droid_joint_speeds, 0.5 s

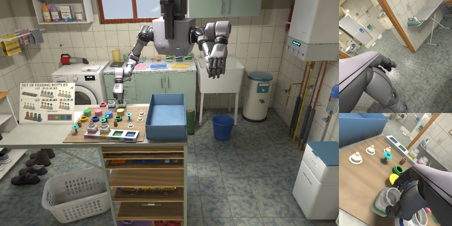R joints -32 37 129 29 -54 3, 326 -335 86, 0 0 -100, 94 34 0, 39, tips 15 19 125, 23 74 126, 5 73 125, -11 40 66, -27 38 59. L joints 57 26 95 27 -114 3, 593 425 471, 0 0 -100, -100 0 0, 96, tips 15 12 123, 26 -105 124, 5 -106 125, -16 -106 122, -40 -102 103. Torso joints 788. Base. Camera 1752 629 851, -82 -33 -47, -35 94 -3

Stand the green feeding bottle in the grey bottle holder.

[-0.02, 0.07, 0.05, 0.00, 0.00, 0.08, 0.77, -0.001, 0.008, -0.002, -0.002, -0.008, -0.001, 0.000, -0.007, 0.000, 0.000, 0.000, -0.005, 0.000, 0.000, -0.006, 0.00, 0.00, 0.00, 0.00, 0.00, 0.00, 0.00, 0.000, 0.000, 0.000, 0.000, 0.000, 0.000, 0.000, 0.000, 0.000, 0.000, 0.000, 0.000, 0.000, 0.000, 0.000, 0.000, 0.000, 0.000, 0.000]
